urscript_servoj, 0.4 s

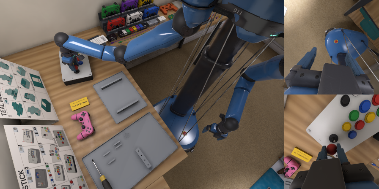R joints 71 41 62 0 -103 3, 270 -765 898, 0 1 -100, -96 -27 -1, 33. L joints 0 -40 120 0 -79 0, 179 216 722, 0 0 -100, 0 -100 0, 94. Torso joints 676. Base. Camera 664 -151 1734, -45 -15 -88, -46 89 8
servoj([1.2399, 0.7080, 1.0819, 0.0056, -1.7946, 0.0580]) # right
rq_move(165) # right
servoj([0.0070, -0.7023, 2.0892, 0.0008, -1.3871, -0.0067]) # left
rq_move(0) # left
set_torso([0.676])
set_base([0.000, 0.000, 0.0000])

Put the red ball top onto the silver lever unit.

servoj([1.2602, 0.7394, 1.0139, 0.0024, -1.7530, 0.0364]) # right
rq_move(188) # right
servoj([0.0046, -0.7027, 2.0896, 0.0000, -1.3870, -0.0042]) # left
set_base([0.000, 0.000, 0.0001])
